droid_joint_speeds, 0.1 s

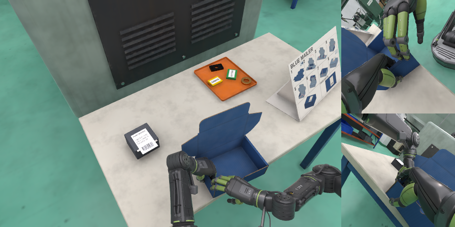R joints 50 10 -71 117 -2 -82 57, 452 110 70, 45 20 -87, 78 38 49, 68, tips 15 9 125, 21 90 125, 4 95 126, -12 84 122, -27 84 111. L joints 71 25 -59 61 99 -89 -73, 546 116 31, 1 -1 -100, 24 97 0, 5, tips 15 -38 124, 21 -59 125, 4 -58 124, -12 -59 121, -27 -58 109. Torso joints 312. Base. Camera 223 414 989, 56 -29 -77, -52 -85 -6

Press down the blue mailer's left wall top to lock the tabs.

[0.31, 0.60, 0.35, 0.33, 1.14, 0.28, -0.40, 0.38, 0.001, 0.034, 0.001, 0.000, 0.000, 0.000, -0.005, 0.009, 0.007, 0.000, -0.025, 0.001, 0.000, 0.000, 0.000, -0.02, 0.01, -0.01, 0.03, -0.01, 0.02, 0.01, 1.00, 0.004, -0.018, -0.014, 0.002, 0.016, -0.009, 0.000, 0.000, 0.000, 0.000, 0.000, 0.000, 0.000, 0.000, 0.000, 0.014, 0.000, 0.000, 0.00]
